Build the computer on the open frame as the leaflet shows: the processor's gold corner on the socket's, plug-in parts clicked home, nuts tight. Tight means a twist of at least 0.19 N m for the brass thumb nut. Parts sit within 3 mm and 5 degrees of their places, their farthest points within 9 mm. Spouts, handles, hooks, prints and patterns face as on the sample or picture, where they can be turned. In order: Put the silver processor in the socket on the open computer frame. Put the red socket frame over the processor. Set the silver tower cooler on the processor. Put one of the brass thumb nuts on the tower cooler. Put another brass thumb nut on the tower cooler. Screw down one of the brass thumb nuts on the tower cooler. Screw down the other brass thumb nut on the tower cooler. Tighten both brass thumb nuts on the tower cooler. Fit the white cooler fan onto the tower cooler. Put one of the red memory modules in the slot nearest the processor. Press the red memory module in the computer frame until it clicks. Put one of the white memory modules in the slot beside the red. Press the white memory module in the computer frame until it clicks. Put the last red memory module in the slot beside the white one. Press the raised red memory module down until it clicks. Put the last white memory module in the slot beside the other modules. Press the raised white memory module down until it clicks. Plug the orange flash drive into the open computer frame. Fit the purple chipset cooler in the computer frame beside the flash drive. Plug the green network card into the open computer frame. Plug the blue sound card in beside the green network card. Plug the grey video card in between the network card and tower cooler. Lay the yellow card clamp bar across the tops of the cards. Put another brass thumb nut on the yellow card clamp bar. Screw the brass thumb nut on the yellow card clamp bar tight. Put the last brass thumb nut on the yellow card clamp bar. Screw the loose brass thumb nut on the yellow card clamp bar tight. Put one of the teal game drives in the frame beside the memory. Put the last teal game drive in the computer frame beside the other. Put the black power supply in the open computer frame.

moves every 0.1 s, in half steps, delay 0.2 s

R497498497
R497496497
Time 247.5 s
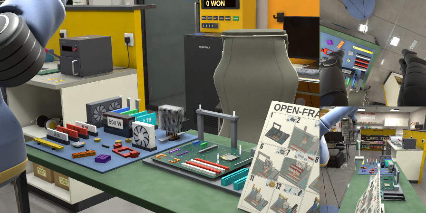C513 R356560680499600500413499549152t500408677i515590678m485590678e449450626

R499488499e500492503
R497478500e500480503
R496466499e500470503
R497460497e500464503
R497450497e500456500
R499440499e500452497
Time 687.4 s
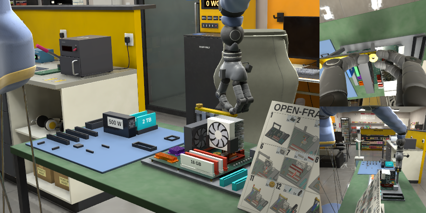C513 R556610657501600500533500406013t500481658i515517659m485516660e557477559

R497496498501602498500t500517490i500486492m500485492
R497496498501602498500e500510497
R497496498500600500500t500516490
R497496498500600500500m500486492
R494496498500602500500e500508503
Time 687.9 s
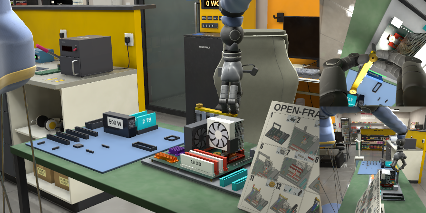C513 R556610657501600500445501417013t500480658i515517660m485515660e557479558

R494496498501602498500
R494496498501602498500
R494496498500602500500
R494496498500600500500t500515491i500487492m500487492e501508506
R494496498500602500500
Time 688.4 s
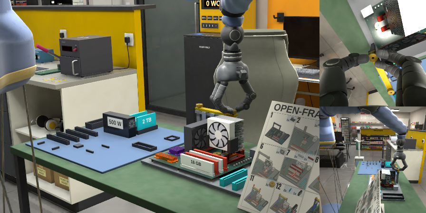C513 R556610656501600500401501485013t500480658i515517660m485515660e557481557

R494496498501602498500
R494496498500602500500e500510503
R493496500500602500500
R493496500500602500500
R494496501501602498500e499506504
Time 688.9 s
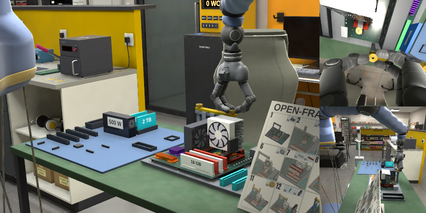C513 R556610656500600500435500576013t500480658i515517659m485515660e557483557

R494496501500596500500t500510494i500491495m500491495
R494496501500584500500t500502499i500498499m500498499
R494496501500562500500t500499500i500501500m500501500
R494496501500534500500t500497500i500503500m500503500
R494496501500502500500t500496500i500504500m500504500
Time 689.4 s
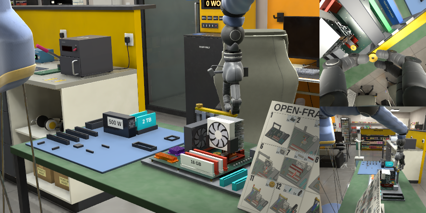C513 R556610656500600500507500600013t500480658i515517659m485515660e557484556

R494498501500470500500t500495500i500506500m500508500
R497498500500442500500t500495500i500505500e500496507
R498498499500418500500t500498500
R497496498500404500500
R497496498500400500500e500492500
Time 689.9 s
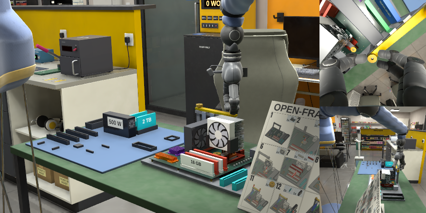C513 R556610657500600499493501600027t500473658i515523660m485523660e557484557

R498494499500400500500i500501501
R498496499500398500500
R497496500500400500500i500501500e500492507
R497498498500400500500
R496496499500400500500
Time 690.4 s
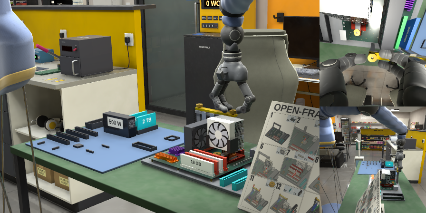C513 R556610657500600500417500555028t500473658i515524660m485524660e557482557

R497496498500398500500
R497496498500398500500e499492504
R497496498500400500500
R498496499501398498500
R498498499500398500500e500492507
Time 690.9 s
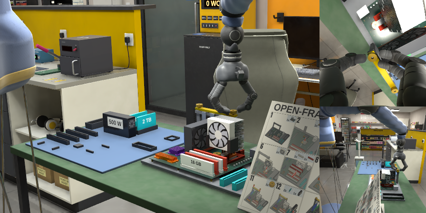C513 R556610656500600500403500476028t500473658i515525660m485524660e557481558

R498496499500400500500
R497494500500400500500
R497496498500398500500
R497496498500398500500e501490506
R497496498500398500500
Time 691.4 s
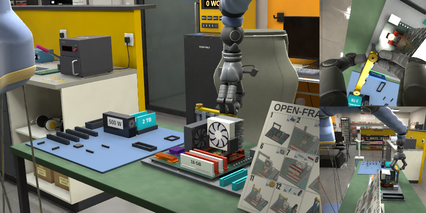C513 R556610656500600500460500408028t500473658i515525660m485524660e557478558

R496496499500398500500
R497496500500398500500e501490506
R497496500500398500500t500509500i500492500m500495500
R498496499500400500500t500511500i500490500
R497498498500404500500t500504500i500495500m500495500
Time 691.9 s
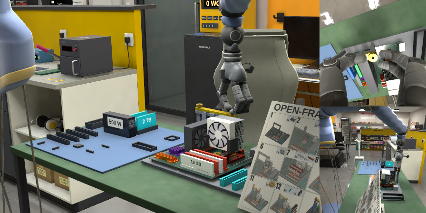C513 R556610656500600500550500413028t500473658i515525660m485524660e557476559

R498496496500416500500t500496500i500495500m500495500e498494509
R498496496500436500500t500496500m500495500
R497496498500466500500t500504498i500496498m500496498
R497498498500498500500t500514492i500490494m500491494
R496498499500530500500t500521487i500484490m500485490
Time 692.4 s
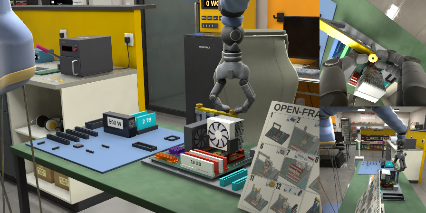C513 R556610657500600500597500474017t500477659i515516660m485517660e557473560

R497496498501558498500t500520488i500483490
R497496498501582498500t500518490i500483491m500485492e500506500
R497496498500590500500t500519490
R497496498500564500500t500520489i500481490m500483491
R497498498500526500500t500520488i500481489
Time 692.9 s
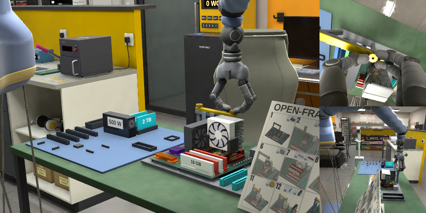C513 R556610657501600500578500437013t500480658i515516660m485516660e557474560

R497498498t500519489i500482490m500484491
R497498498500500500500t500517490i500484490m500485491
R497498498500504500500t500515491i500485491m500486492
R497498498500536500500t500515492i500485492m500487493
R497498498500574500500t500514492i500486492
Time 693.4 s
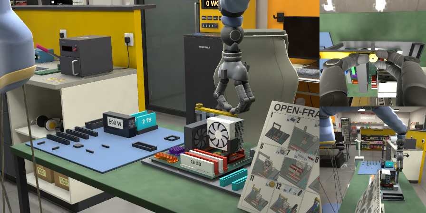C513 R556610657500600500564500423013t500480658i515516660m485516660e557475560

R497498498502598501500m500488493
R497498498503602500500
R497498498501602498500
R494498498500602500500
R496498499500602500500e501502506
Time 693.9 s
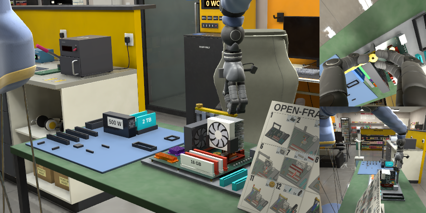C513 R556610657500600501506501400013t500480658i515515660m485516660e557478558

R494498498500600500500
R494498498500602500500
R494498498500602500500e500508503
R494498498500602500500
R494498501501602498500
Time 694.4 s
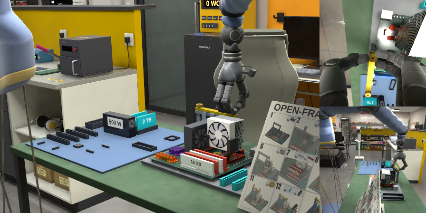C513 R556610656501600500418500442013t500480658i515515660m485516660e557480558

R494498501501600498500e500510503
R494498501500602500500
R494498501500602500500
R494498501500600500500e498506499
R494498501501600498500
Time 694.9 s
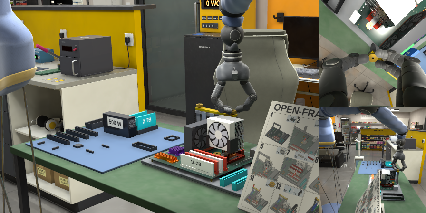C513 R556610656500600499405501531013t500480658i515515660m485516660e557482557

R494498501501600498500t500515492i500485491m500487493
R494496501501602498500
R494498501502600501500e500508503
R494498501502596501500t500510495i500490495m500492496
R494498501500584500500t500503499i500498499m500498499
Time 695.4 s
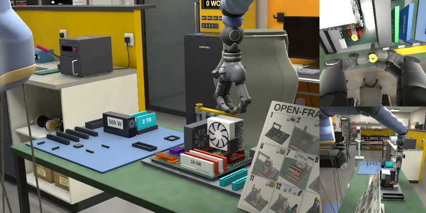C513 R556610656501600500458501591013t500480658i515515660m485516660e557484557

R496498502500562500500t500499500i500501500m500501500
R496498502500534500500t500497500i500503500m500503500
R496498502500504500500t500496500i500504500m500504500
R496498499500470500500t500495500i500508500m500506500
R497496498500442500500t500494500i500507500m500506500e500494503
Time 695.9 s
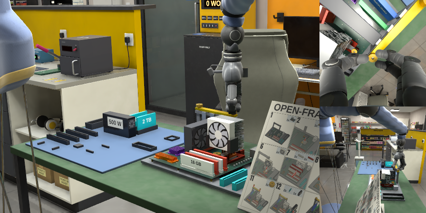C513 R556610656500600500521500598017t500478658i515517660m485518660e557485556

R497496498500418500500t500496500
R497494500500404500500t500500501
R497496498500400500500e500492507
R497498498500398500500t500502500
R498496499501400498500
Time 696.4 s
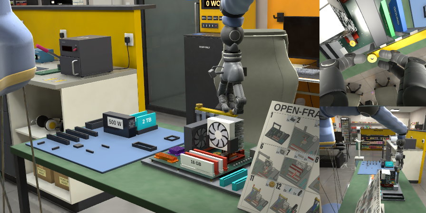C513 R556610657500600500458500591029t500472659i515524660m485524660e557483557

R497496500501398498500
R498496499500400500500e500490507
R497496498500400500500
R498496499500398500500
R497498498498398499500
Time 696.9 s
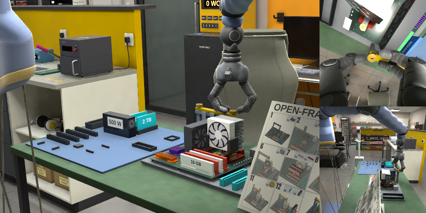C513 R556610657500600500402500522028t500474658i515524660m485524660e557481557

R498496499500398500500
R497496498500400500500e501492506
R497496498500400500500
R496494499501398498500
R496496499500398500500e500492507
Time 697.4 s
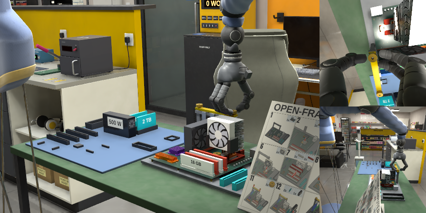C513 R556610656500600500423500436028t500474658i515524660m485524660e557479558

R498498499500398500500
R497496500500398500500
R497496498500398500500e498490509
R497496498500400500500
R498496499500398500500
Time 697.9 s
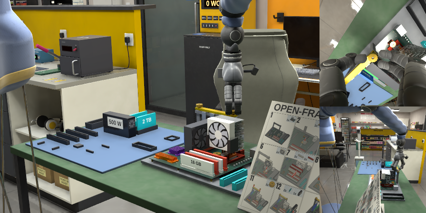C513 R556610656500600500497500400028t500474658i515524660m485524660e557478558

R497498498500398500500
R498496499500398500500e500490507
R498496499500404500500
R497494500500416500500
R496496499500436500500t500505500i500495500m500495500
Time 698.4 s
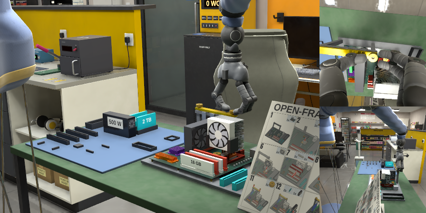C513 R556610656500600500583500444028t500474658i515524660m485524660e557474560

R497498498500468500500
R497496498500490500500i500495500m500495500
Rt500503500i500495500m500495500
Rt500498500i500495500m500495500
Ri500495500m500495500
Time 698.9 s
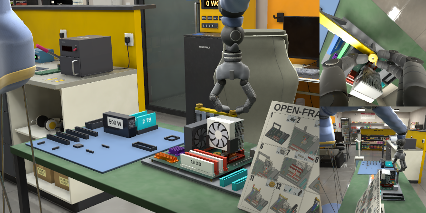C513 R556610656500600500598500479019t500478658i515519660m485519660e557474560

Ri500498500m500495500
Rt500507497i500495497m500496497
Rt500516492i500489493m500490493
Rt500522487i500483489m500484489
R497496500501508498500t500519489m500485491
